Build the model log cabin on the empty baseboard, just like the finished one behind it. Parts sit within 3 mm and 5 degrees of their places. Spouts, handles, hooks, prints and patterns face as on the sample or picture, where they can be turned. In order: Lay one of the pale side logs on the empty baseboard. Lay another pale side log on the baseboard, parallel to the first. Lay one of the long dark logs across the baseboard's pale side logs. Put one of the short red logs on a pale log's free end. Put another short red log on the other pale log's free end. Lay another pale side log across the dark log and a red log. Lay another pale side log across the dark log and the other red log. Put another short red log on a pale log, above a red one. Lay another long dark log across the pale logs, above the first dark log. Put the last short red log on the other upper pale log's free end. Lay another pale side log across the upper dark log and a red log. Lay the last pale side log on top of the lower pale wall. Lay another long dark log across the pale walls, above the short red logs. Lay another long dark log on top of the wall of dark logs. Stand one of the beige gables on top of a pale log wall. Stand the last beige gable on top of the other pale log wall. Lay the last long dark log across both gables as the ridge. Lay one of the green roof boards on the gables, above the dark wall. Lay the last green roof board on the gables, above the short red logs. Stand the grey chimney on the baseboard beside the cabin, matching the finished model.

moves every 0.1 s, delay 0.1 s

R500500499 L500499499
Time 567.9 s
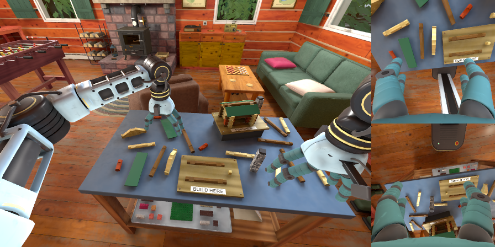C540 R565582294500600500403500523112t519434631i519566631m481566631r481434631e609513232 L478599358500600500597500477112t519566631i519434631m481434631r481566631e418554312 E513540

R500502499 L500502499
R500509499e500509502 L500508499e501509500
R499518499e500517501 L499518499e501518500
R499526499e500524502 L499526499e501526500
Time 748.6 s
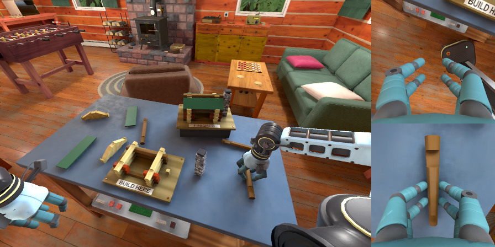C542 R563641329500600500599500485019t519482630i519518631m481518631r481482631e616557282 L411611282500600500600500502031t518524631i519477631m481476631r481524631e375559215 E477542

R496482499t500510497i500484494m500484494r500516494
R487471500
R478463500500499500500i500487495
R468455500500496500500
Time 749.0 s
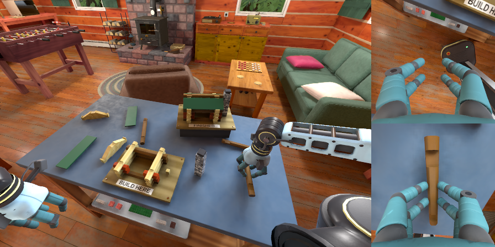C542 R559632329500600500599500485003t519489629i519508628m481508628r481492628e616556282 L411611282500600500600500502031t518524631i519477631m481476631r481524631e375559215 E477542

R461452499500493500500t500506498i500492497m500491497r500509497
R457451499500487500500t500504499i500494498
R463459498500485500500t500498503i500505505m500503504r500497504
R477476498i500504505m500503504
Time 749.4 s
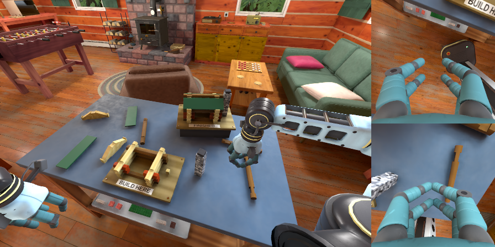C542 R545616329500600501600500498000t519491629i519505627m481506628r481493628e612558291 L411611282500600500600500502031t518524631i519477631m481476631r481524631e375559215 E477542

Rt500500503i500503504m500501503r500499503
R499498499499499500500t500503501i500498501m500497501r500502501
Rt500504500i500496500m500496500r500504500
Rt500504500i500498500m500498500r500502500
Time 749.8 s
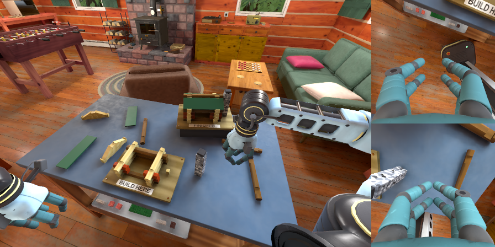C542 R543613329500600500600500502000t519492631i519506631m481507631r481492631e611559293 L411611282500600500600500502031t518524631i519477631m481476631r481524631e375559215 E477542

Rt500505498i500493497m500493497r500507497
Rt500508496i500488494m500488494r500512494
R505502498500501500500t500504497i500492496m500492496r500508496
R513506498500502500500t500494500i500504499m500504499r500496499
R522511498500504500500t500484500i500516500m500516500r500485500
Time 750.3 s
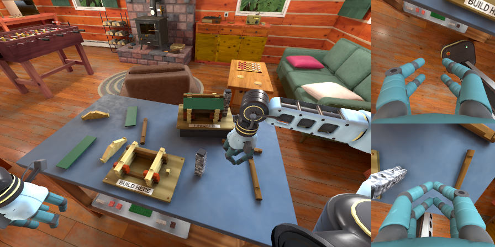C542 R544614329500600500600500502000t519493630i519505631m481506631r481494631e612558292 L411611282500600500600500502031t518524631i519477631m481476631r481524631e375559215 E477542

R531515498500505500500t500484501i500518501m500518501r500483501
R537519498501506500500m500514501
R542521497501507500500m500507500
R542522497500508500500i500503500r500497500
